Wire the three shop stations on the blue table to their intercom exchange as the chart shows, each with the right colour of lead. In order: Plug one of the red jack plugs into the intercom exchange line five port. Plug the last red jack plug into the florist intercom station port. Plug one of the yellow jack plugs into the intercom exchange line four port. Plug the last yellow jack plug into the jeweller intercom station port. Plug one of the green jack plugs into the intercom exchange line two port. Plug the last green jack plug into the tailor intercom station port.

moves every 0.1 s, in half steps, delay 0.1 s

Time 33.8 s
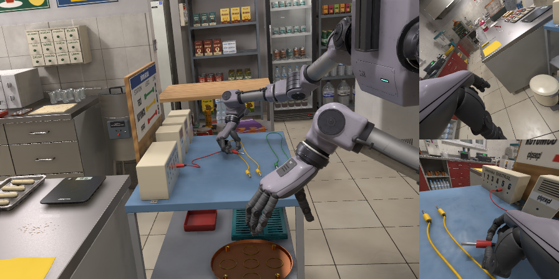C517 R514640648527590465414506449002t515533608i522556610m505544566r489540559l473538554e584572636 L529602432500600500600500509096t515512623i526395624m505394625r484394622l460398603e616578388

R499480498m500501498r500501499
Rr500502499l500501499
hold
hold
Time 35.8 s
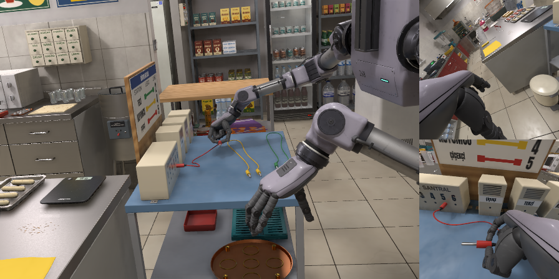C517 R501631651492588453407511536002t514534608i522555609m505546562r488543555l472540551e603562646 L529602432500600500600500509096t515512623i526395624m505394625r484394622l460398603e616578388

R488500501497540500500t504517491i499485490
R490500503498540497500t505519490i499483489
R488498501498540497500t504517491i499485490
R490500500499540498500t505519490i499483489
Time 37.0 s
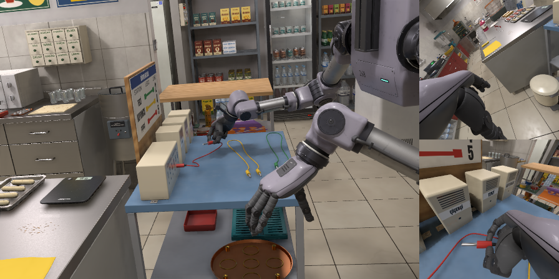C517 R493631652462587470466517592001t514534608i522555609m505546562r488543555l472540551e603581634 L529602432500600500600500509096t515512623i526395624m505394625r484394622l460398603e616578388

R484504499498540497500
R484506499499540498500
R483506500500538497500
R482508498499538496500
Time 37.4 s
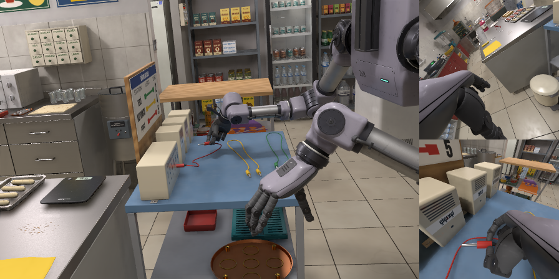C517 R490632652456588481493518598000t513535608i522555609m505546562r488543555l472540551e596590624 L529602432500600500600500509096t515512623i526395624m505394625r484394622l460398603e616578388

R480508500498540497500
R478510501499540498500t508523485i498479484
R474516501500538497500t509525483i499477482
R471520501500536497500
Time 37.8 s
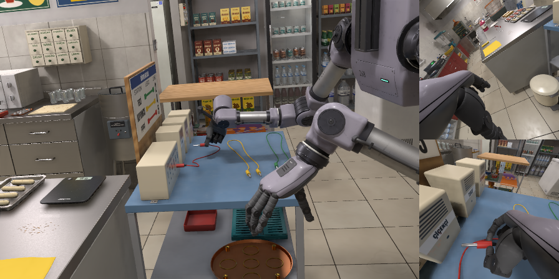C517 R485634653454588492520520596000t513535608i522555609m505546562r488543555l472540551e584594614 L529602432500600500600500509096t515512623i526395624m505394625r484394622l460398603e616578388

R470520499499530498500
R476518500499522498500
R486512500t508523485i498479484
R494506499502504499500t508519488i499482488r500501500l500500499
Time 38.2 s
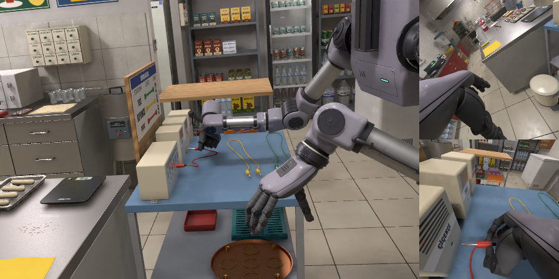C517 R480638653455589500539520590000t513535608i522555609m505546562r488543555l472540551e570593603 L529602432500600500600500509096t515512623i526395624m505394625r484394622l460398603e616578388

Rt507515491i499486491m500500499r500501499l500501498
Rt506512493i499489493l500501499
hold
Rm500500501r500500501l500499501
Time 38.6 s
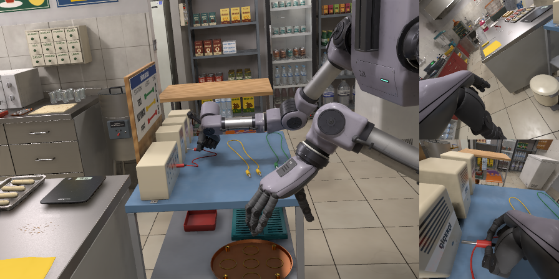C517 R480638653455589500539519590002t516534608i522555610m505546561r488544554l472541550e569593603 L529602432500600500600500509096t515512623i526395624m505394625r484394622l460398603e616578388

hold
hold
hold
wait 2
R496498501499494496500
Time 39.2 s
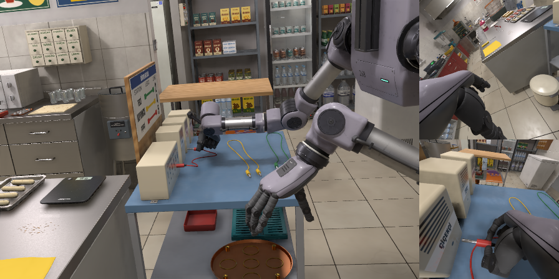C517 R480638653455589500539519590002t516534608i522556610m505546562r488544555l472540550e569593603 L529602432500600500600500509096t515512623i526395624m505394625r484394622l460398603e616578388

R491498501499488491500
R487498502499486491500
R486498500500490493500
R486500500499494496500
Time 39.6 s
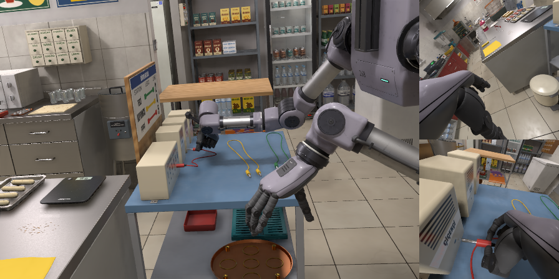C517 R478638653460591497533518593002t516534608i522556610m505546562r488544555l472540550e566591603 L529602432500600500600500509096t515512623i526395624m505394625r484394622l460398603e616578388

R481500501
R478500504
R475498503502502499500
R472496503502506499500
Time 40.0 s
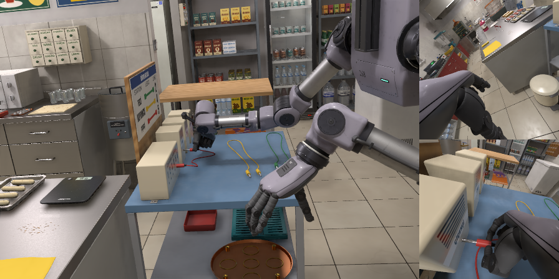C517 R475638653461592495532518593002t516534608i522556610m505546562r488544555l472540550e562589601 L529602432500600500600500509096t515512623i526395624m505394625r484394622l460398603e616578388

R470496499502510499500
R466494500500508500500t505515492i499486491r500499500
R461494501500506500500t505518491i499484490
R461492504501506502500t506520489i498482488
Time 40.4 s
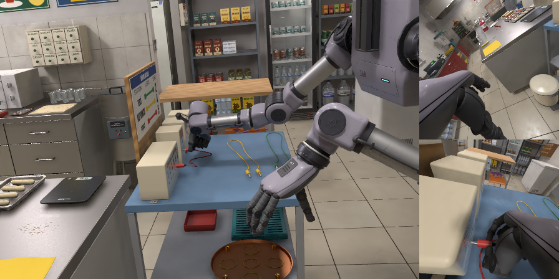C517 R470638653462593498537517591001t515534607i522555609m505546562r488544556l472540550e554584598 L530602432500600500600500509096t515512623i526395624m505394625r484394622l460398603e616578388

R458490500501506502500t508522488i498480487
R466490500t507523488i498479484
Rt508523488i498478483
R494496502500494503500i498477482
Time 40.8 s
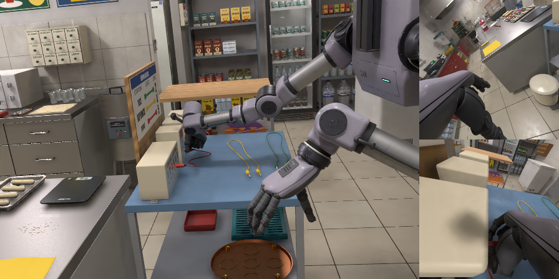C517 R466638654463593499540517590000t510536606i522555609m505546562r488543556l472540550e546577595 L530602432500600500600500509096t515512623i526395624m505394625r484394622l460398603e616578388

R508498501500488503500t509522487
R510500500500490503500
R507500500500494500500
hold
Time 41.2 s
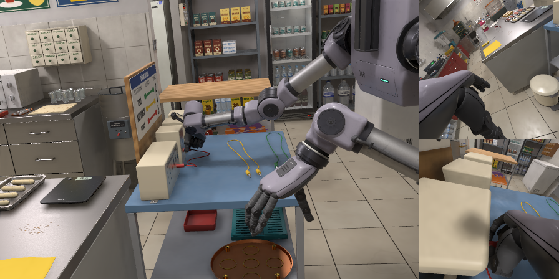C517 R466638654461592497535518592000t511536607i522555610m505546562r488543555l472540550e550580597 L529602432500600500600500509096t515512623i526395624m505394625r484394622l460398603e616578388

hold
R499500498500504500500
R494498499500506500500
R489496498500508500500
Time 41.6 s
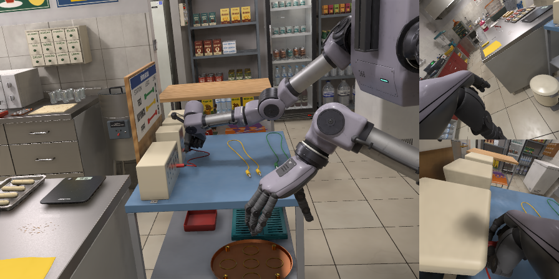C517 R466638654462592498536517592000t511536607i522555610m505546562r488543555l472540550e548579596 L529602432500600500600500509096t515512623i526395624m505394625r484394622l460398603e616578388

R486494498500508500500
hold
hold
R493496500501496502500
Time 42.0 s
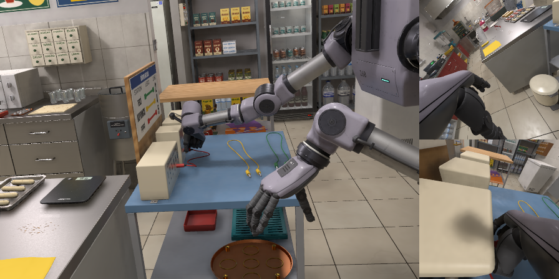C517 R465638654462593499541517590000t510537607i522555610m505546562r488543555l472540550e545576595 L530602432500600500600500509096t515512623i526395624m505394625r484394622l460398603e616578388

R497496500501494502500
R497496500501494502500
hold
R497498500
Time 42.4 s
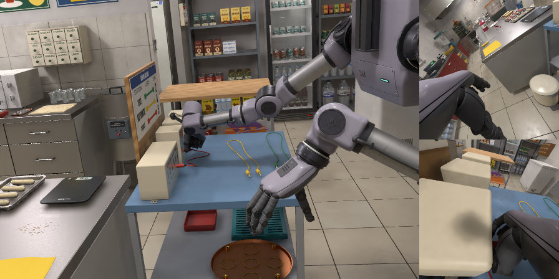C517 R465638654462593499538517591000t510536607i522555610m505546562r488543555l472540550e547578596 L529602432500600500600500509096t515512623i526395624m505394625r484394622l460398603e616578388

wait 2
R499498498t505512494i499487491
R500498500t499500500i500499500
R503498500t500499500i500501500
R506496501500498500500
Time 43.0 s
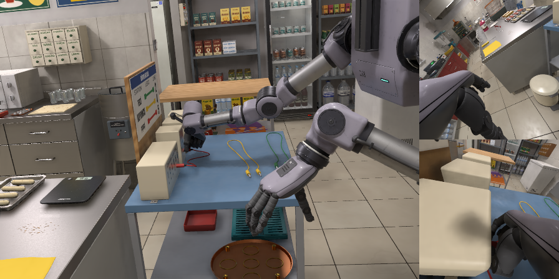C517 R466638654462592499538517591000t510536607i522556610m505546562r488543555l472540550e548579596 L529602432500600500600500509096t515512623i526395624m505394625r484394622l460398603e616578388

R514482502500494500500t501500499i500500499
R524462503498488501500t500499499i500500499
R540448504498480501500t501495500i501505500m500500501r500500501l500500501
R550444504500472503500t503493501i501508500m500499505r500499505l500499504
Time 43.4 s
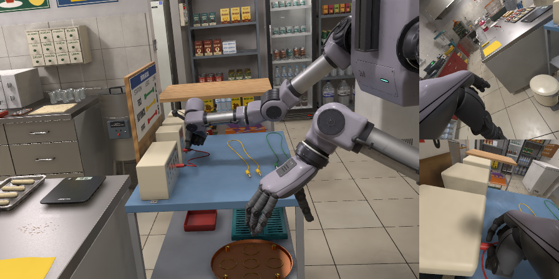C517 R469632654461592496533517593002t510534607i522557610m505546562r488543556l472540550e558586601 L529602432500600500600500509096t515512623i526395624m505394625r484394622l460398603e616578388

R553456499500464503500t504495501m500499506l500499505
R554474493500460503500m500500506r500499505
R548490485498458504500t502500501m500500506r500499505l500499504
R541496478498458504500m500499505r500499505l500499504
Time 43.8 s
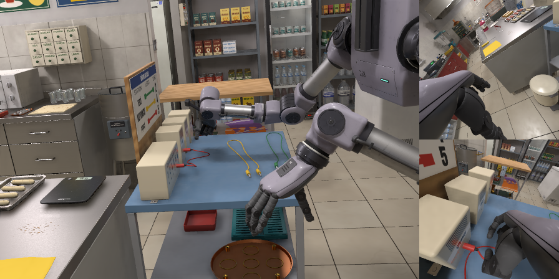C517 R478625653461591489512517598011t514528608i522565610m505545568r488542561l473539555e572590611 L529602432500600500600500509096t515512623i526395624m505394625r484394622l460398603e616578388

R535500473498458504500m500499504r500499504l500499503
R529504469497458502500t501500500l500499502
R527504469497458502500
R525504473496460505500
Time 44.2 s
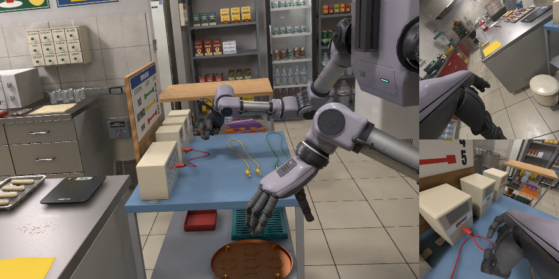C517 R487625646465590475479518596011t515529609i523565610m505544574r489540566l473538559e592589624 L529602432500600500600500509096t515512623i526395624m505394625r484394622l460398603e616578388

R524504475496460505500
R524506478498458504500
R520506483499458506500
R517506486499460506500
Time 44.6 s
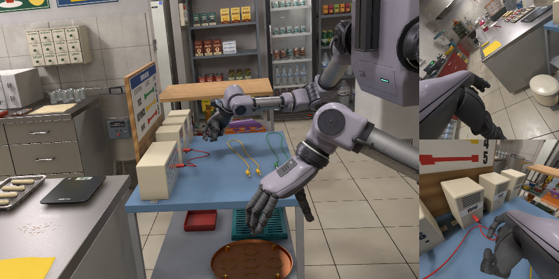C517 R491626641470589466455518588011t516529608i523565610m505544574r489540566l473537559e600583632 L529602432500600500600500509096t515512623i526395624m505394625r484394622l460398603e616578388

R516506488499460506500
R516508488499460506500
R519510486501460504500
R525510480502458506500
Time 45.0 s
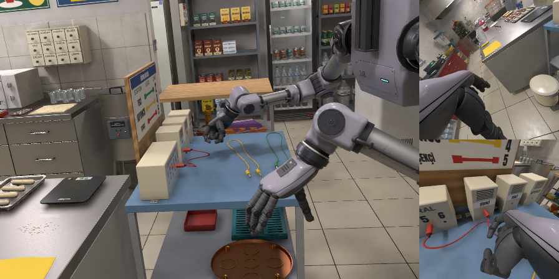C517 R495627638478588458429516569011t516529608i523565610m505544574r489540566l473537559e607572641 L529602432500600500600500509096t515512623i526395624m505394625r484394622l460398603e616578388

R531512471502460506500
R536512464501460504500
R541512458500460503500
R545512456500460503500
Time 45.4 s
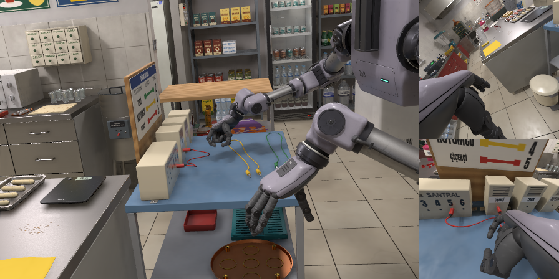C517 R501630632487588455414512549011t516529608i523565610m505544574r489540566l473537559e610565645 L529602432500600500600500509096t515512623i526395624m505394625r484394622l460398603e616578388

R547512452498460504500
R549514448499460506500
R549514445501458504500
R551514444500460503500
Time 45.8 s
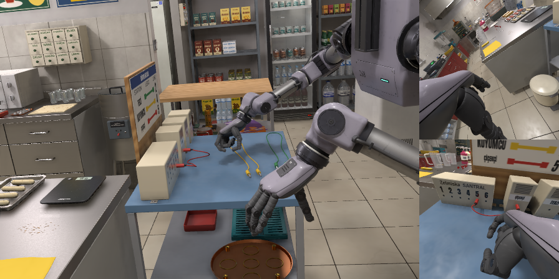C517 R511632622497588453403509523011t516529608i523565610m505544574r489540566l473537559e611555649 L529602432500600500600500509096t515512623i526395624m505394625r484394622l460398603e616578388

R549512445500460503500
R548518451500462503500
R536528472498472501500
R520536490498484501500
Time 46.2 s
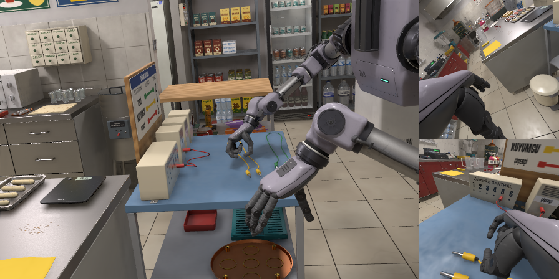C517 R522636612508588454400506495011t516529608i523565610m505544574r489540566l473537559e611549651 L529602432500600500600500509096t515512623i526395624m505394625r484394622l460398603e616578388

R507526500500492500500
hold
hold
hold
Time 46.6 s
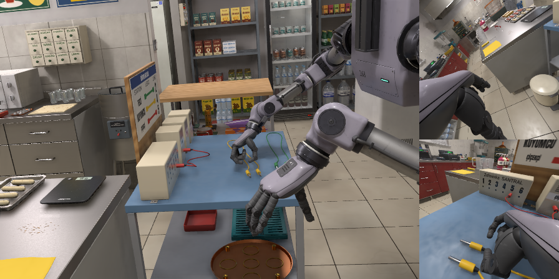C517 R525640610511588454401506487011t516529608i523565610m505544574r489540566l473537559e614557648 L529602431500600500600500509096t515512623i526395624m505394625r484394622l460398603e616578388

hold
hold
R500512486
R499522471
R498530467497500500500
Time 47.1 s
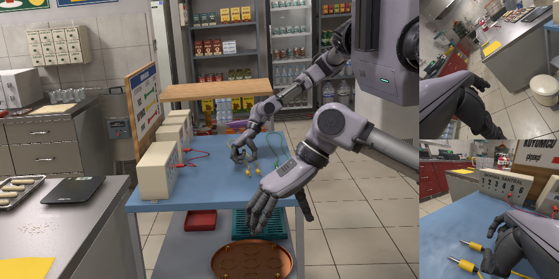C517 R524641610511588455401506488011t516529608i523565610m505544574r489540566l473537559e615560647 L529602432500600500600500509096t515512623i526395624m505394625r484394622l460398603e616578388

R496528478
R494522492
R495516496
R493512500
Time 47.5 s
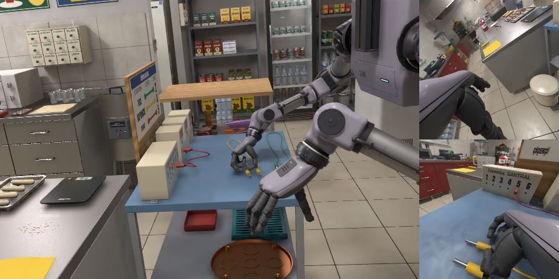C517 R524646605511588453401506487011t516529608i523565610m505544574r489540566l473537559e618573640 L529602432500600500600500509096t515512623i526395624m505394625r484394622l460398603e616578388

R493508500
R493508500
R494510499
hold
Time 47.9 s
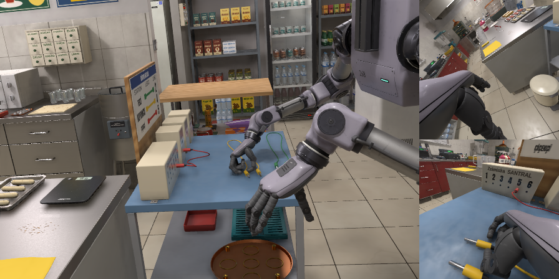C517 R522649605511588454401506487011t516529608i523565610m505544574r489540566l473537559e617577637 L529602432500600500600500509096t515512623i526395624m505394625r484394622l460398603e616578388

hold
hold
Rt499500501
Rt499499501
